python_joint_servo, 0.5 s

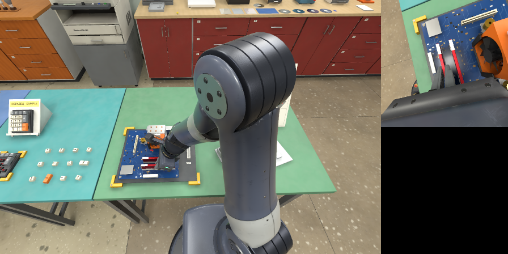R joints -34 31 117 56 28 -106, 318 282 56, -1 46 -89, 100 3 0, 6. Torso joints 510. Base. Head 0 52. Camera 16 154 688, 62 0 -79, 0 -100 0
arm.servo_j([-0.600, 0.533, 2.038, 0.972, 0.491, -1.856])
arm.gripper.move(0.006)
torso.move(0.510)
base.move(0.000, 0.000, 0.000)
head.move(-0.002, 0.907)

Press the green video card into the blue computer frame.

arm.servo_j([-0.601, 0.536, 2.038, 0.976, 0.489, -1.858])
arm.gripper.move(0.021)
